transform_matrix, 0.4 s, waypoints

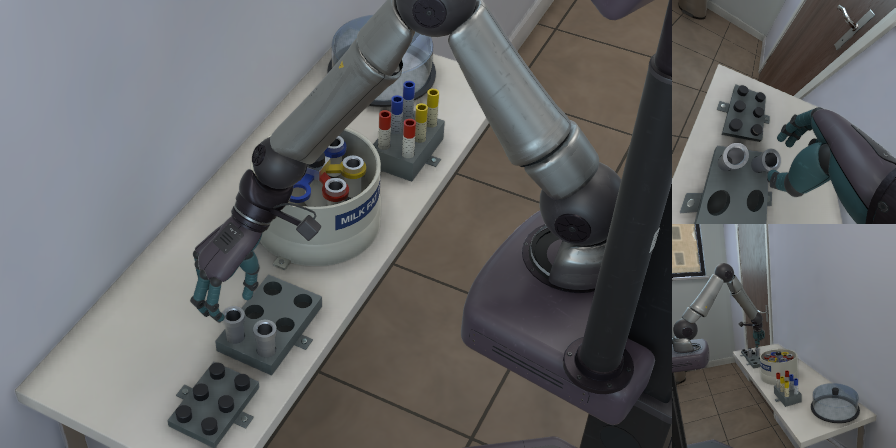R 466 280 107, 0 0 -100, 23 97 0, 42, tips 15 18 124, 23 75 125, 6 75 125, -10 40 66, -21 40 59. Base. Camera -320 1060 1365, 43 -56 -71, -80 -60 0
matrix: -0.973 0.231 0.001 0.466 0.231 0.973 -0.001 0.280 -0.001 -0.001 -1.000 0.107; gripper: 0.042; thumb: 0.015 0.018 0.124; index: 0.023 0.075 0.125; middle: 0.006 0.075 0.125; ring: -0.010 0.040 0.066; little: -0.021 0.040 0.059
base: 0.000 0.000 0.000

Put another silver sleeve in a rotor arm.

matrix: -0.973 0.231 0.000 0.466 0.231 0.973 -0.002 0.278 -0.001 -0.001 -1.000 0.082; middle: 0.006 0.076 0.125
